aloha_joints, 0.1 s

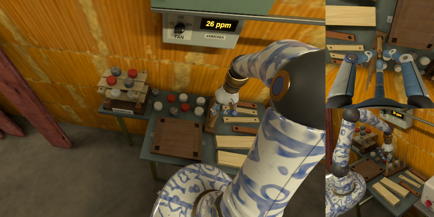R joints -15 17 -9 114 3 50 -74, 457 47 982, 0 0 -100, 22 98 0, 20, tips 0 -19 147, 15 9 147, -15 9 147. Torso joints 542. Base. Head 18 55. Camera 9 173 1556, 55 17 -82, 30 -95 0
[-0.254, 0.292, -0.156, 1.984, 0.058, 0.875, -1.285, 0.14, 0.000, -0.019, 0.147, 0.015, 0.009, 0.147, -0.015, 0.009, 0.147, 0.542, 0.000, 0.000, 0.000, 0.308, 0.959]

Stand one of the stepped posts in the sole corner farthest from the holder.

[-0.248, 0.328, -0.150, 2.009, 0.067, 0.812, -1.288, 0.07, 0.000, -0.014, 0.147, 0.010, 0.006, 0.147, -0.010, 0.006, 0.147, 0.542, 0.000, 0.000, 0.000, 0.308, 0.959]
